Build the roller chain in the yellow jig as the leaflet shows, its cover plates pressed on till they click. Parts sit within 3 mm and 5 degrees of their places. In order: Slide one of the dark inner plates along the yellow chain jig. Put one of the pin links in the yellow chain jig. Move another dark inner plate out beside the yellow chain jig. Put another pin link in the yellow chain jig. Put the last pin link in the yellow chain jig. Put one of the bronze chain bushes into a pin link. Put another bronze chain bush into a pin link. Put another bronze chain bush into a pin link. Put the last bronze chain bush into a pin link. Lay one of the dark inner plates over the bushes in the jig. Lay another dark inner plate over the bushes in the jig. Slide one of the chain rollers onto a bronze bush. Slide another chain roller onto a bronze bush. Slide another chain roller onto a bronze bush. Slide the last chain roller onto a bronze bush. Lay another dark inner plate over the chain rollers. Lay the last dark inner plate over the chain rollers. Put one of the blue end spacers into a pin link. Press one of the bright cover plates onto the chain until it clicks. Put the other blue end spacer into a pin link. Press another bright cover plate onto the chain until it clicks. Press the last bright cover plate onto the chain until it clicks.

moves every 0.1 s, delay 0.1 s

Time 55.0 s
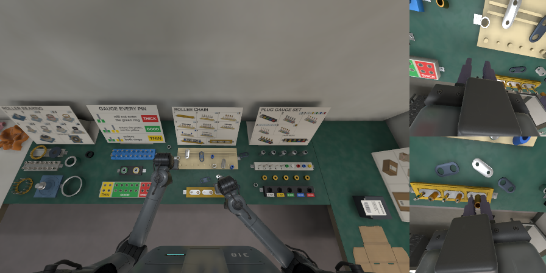C568 R521712257500600500597500526016e577645189 L448709288500600500600500500029e432649198 E500569

R495498491 L460511538
R497499496 L467517533
R499500499 L473520526
L479519520501500500500
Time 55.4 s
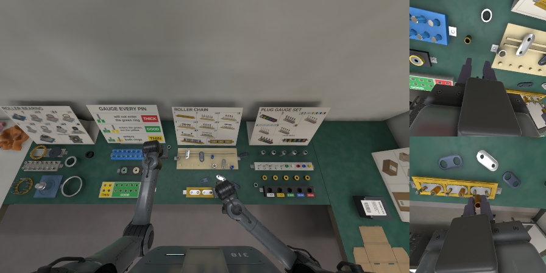C568 R519711254500600500597500526016e580645189 L432715304500600500600500500029e436650213 E500569

L484516516
L490511510
R500500500 L493506506
hold
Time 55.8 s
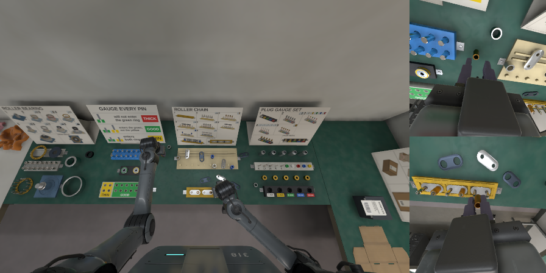C568 R519712254500600500597500526016e580645189 L426721310501600500600499499029e436650221 E500569

hold
hold
hold
hold
R497502496 L500504501
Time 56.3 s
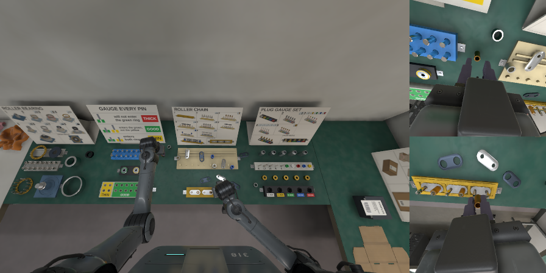C568 R519712254500600500597500526016e580645189 L426721310500600501600500499029e436649222 E500569

R495506492 L499509501
R495510492 L499514500
R497512494 L500517500
R498511496 L500516501
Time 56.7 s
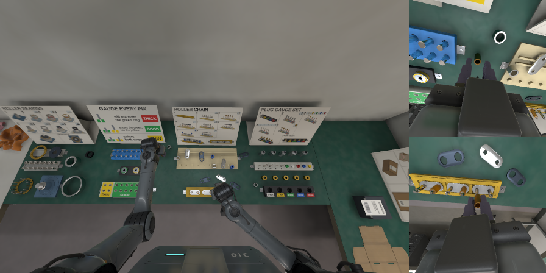C568 R517715251500600500597500526016e580645189 L425726310500600500600500500029e436649223 E500569

R499511499 L500513501
R499512501 L500509500500500500500
R500515500e488501495 L500506499500500500481
R501517500e487501494 L500503500
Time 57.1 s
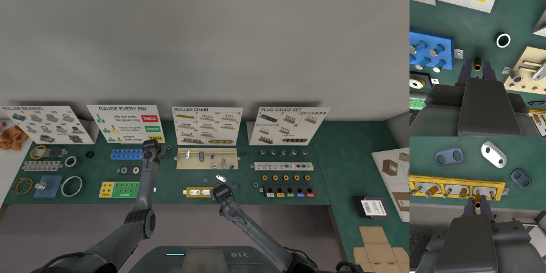C568 R517720251500600500597500526016e578645188 L425731311500600500600500500029e436649225 E500569

R500517499
R500513500
R500508500
hold
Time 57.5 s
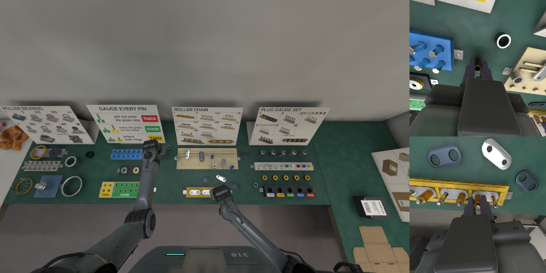C568 R517727251500600500597500526016e573646186 L425732311500600501600500500016e437649225 E500569

L500500500499500500493
hold
hold
R500500500500500500510
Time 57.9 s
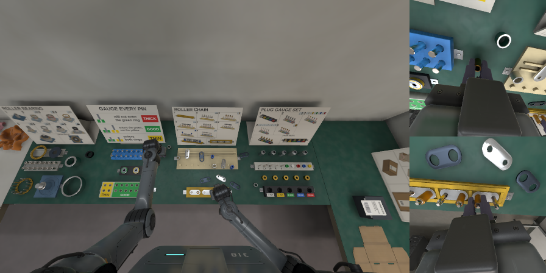C568 R517727251500600500597500526016e572646186 L425732311500600500600500500016e436649225 E500569

R500500500500500500508
hold
hold
hold
hold
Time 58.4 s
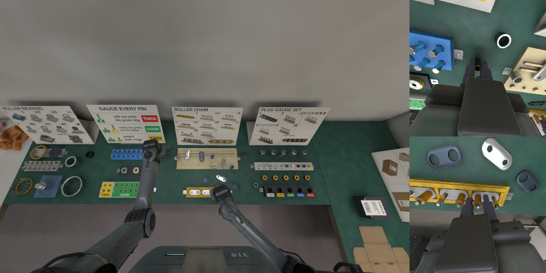C568 R517727251500600500597500526024e572646186 L425732311500600500600500500016e436649225 E500569

hold
hold
R500495500 L501494500
R500488500 L503488498
R501478501 L511484490
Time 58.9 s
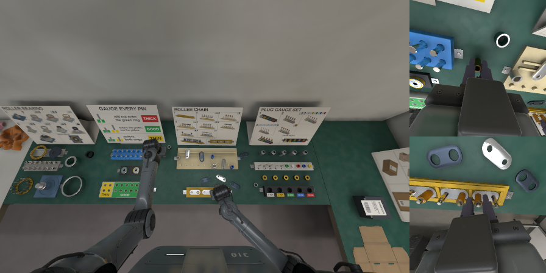C568 R517726251500600500597500526024e573645186 L426730311500600500600500500016e436649225 E500569

R502470501500499500521 L521483481500500500500
R510467502500494500500 L534485472
R519469506500487500500 L542489466
R531481510500480500500 L546492462
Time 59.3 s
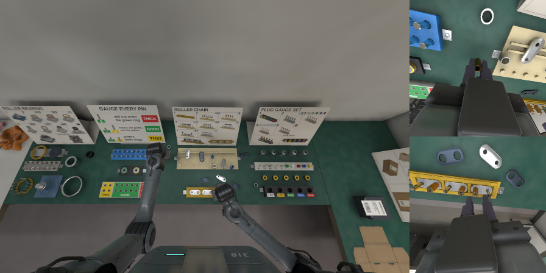C568 R520713252500600500595500532024e580645188 L437723301500600500600500500016e438650214 E500569

R540496514500475500500 L545492461
R540511513499473500500 L545491461
R536522512500474500500 L546491462
R529527509500477499500 L546491463
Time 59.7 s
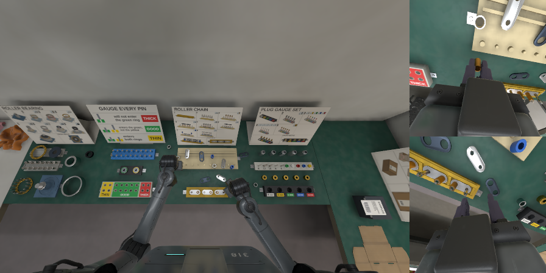C568 R536713257499600499576501565045e576642178 L457719284500600500600500500016e434649200 E500569

R522526506500480499500 L545491463
R517522506501484500500 L545491463
R512517505501488500500 L544491464
R508512503500493500500 L539492468
